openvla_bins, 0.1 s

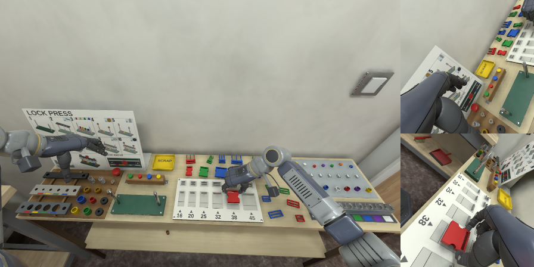R 130 229 681, 0 71 70, -100 -2 2, 26, tips 15 19 124, 15 75 125, 6 45 62, -10 42 56, -22 42 51. L -348 96 527, 0 71 70, -54 59 -60, 96, tips 15 12 123, 21 -106 124, 4 -106 125, -13 -107 122, -28 -104 102. Base. Camera 1482, 0 -71 -70

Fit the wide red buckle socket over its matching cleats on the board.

128 129 129 128 128 128 28 128 128 128 128 128 128 128 128 128 128 128 128 128 128 128 128 128 128 128 128 128 255 128 128 128 128 128 128 128 128 128 128 128 128 128 128 128 128 128 128
